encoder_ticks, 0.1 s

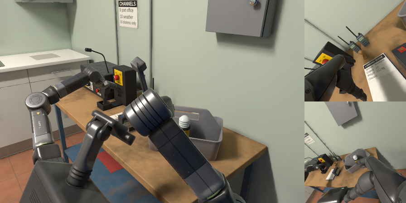R joints 156 39 -28 103 -75 107 -65, 361 -120 391, 8 86 -50, 99 -12 -5, 96, tips 15 -12 123, 21 106 124, 4 106 125, -13 107 122, -28 104 102. L joints 16 121 26 74 106 -62 5, 629 549 145, 12 14 -98, -98 -12 -13, 96, tips 15 12 123, 24 -105 124, 6 -106 125, -10 -40 66, -21 -40 60. Torso joints 8. Camera -3 -591 667, 59 71 -39, 77 -64 1
3825,2497,1728,3218,1193,3261,1310,96,15,-12,123,21,106,124,4,106,125,-13,107,122,-28,104,102,2234,3420,2343,2895,3253,1343,2107,96,15,12,123,24,-105,124,6,-106,125,-10,-40,66,-21,-40,60,8

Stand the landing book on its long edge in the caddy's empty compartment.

3825,2497,1729,3218,1193,3261,1310,96,15,-12,123,21,106,124,4,106,125,-13,107,122,-28,104,102,2133,3470,2369,2814,3284,1345,2001,96,15,12,123,23,-106,124,6,-106,125,-10,-40,67,-21,-40,60,8
